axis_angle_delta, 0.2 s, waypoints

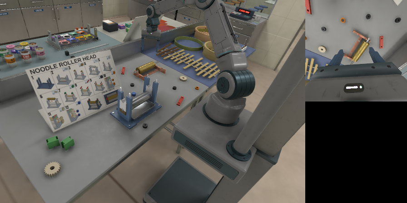R 645 -177 229, -1 0 -100, 83 56 -1, 81. Base. Camera -50 713 717, 44 -64 -63, -76 -64 12

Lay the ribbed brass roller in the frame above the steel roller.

position: 4.1 -4.1 -1.4; rotation: -0.02 -0.04 -1.00 11.0
base: 0.0 0.0 0.0
